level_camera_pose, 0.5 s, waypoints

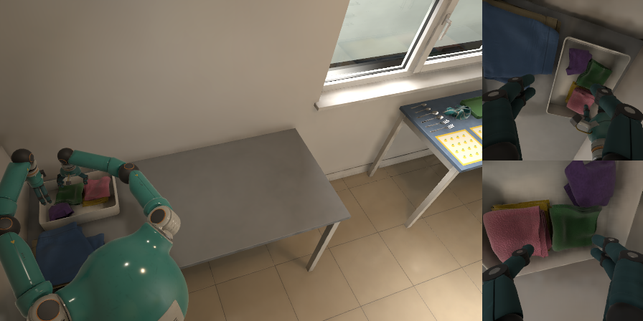R -749 1425 1023, -18 98 7, -96 -16 -24, 90, tips 0 -54 146, 12 53 147, -12 53 147. L -782 1282 859, -1 100 -1, -53 0 85, 87, tips 0 53 146, 12 -51 147, -12 -51 147. Base. Camera 1567, 5 76 65, 100 -7 0
R313856506482598507404484476090t500500500i500500500m500500500 L304821465499600499447500585087t500500500i500500500m500500500 B500500500

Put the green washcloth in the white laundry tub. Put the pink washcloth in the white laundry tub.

R313855505484598508404486475126t500479500i500521500m500521499 L304821465499600499447500585126t500523499i500477499m500477499
